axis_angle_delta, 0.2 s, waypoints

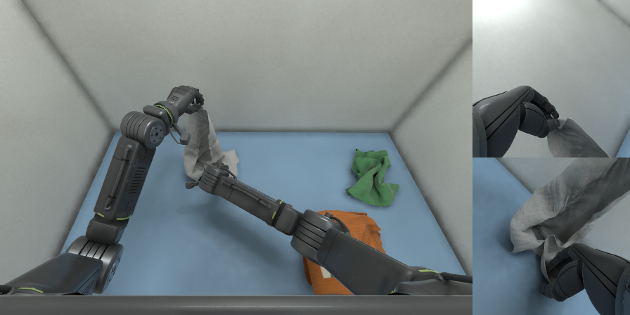R 507 74 816, 0 0 -100, 100 0 0, 20, tips 13 23 105, 18 56 105, 4 55 105, -11 57 102, -23 59 91. L 601 109 1092, 58 -28 -76, -69 32 -65, 0, tips 13 -35 103, 18 -47 105, 4 -47 104, -11 -42 102, -23 -44 92. Base. Head 0 54. Camera 126 1 1498, 58 0 -82, 0 -100 0

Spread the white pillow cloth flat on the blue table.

right position: 0.1 0.0 -0.1; rotation: 0.22 0.96 0.19 0.1; gripper: 1.1; thumb: 0.0 0.6 0.0; index: 0.0 -0.5 0.0; middle: 0.0 -0.4 0.0; ring: 0.0 -0.5 0.0; little: 0.0 -0.5 0.0
left position: 0.0 0.0 0.0; thumb: 0.1 -1.0 -0.4; index: -0.1 0.7 -0.3; middle: 0.0 0.3 -0.1; ring: 0.0 0.0 0.0; little: 0.0 0.0 0.0
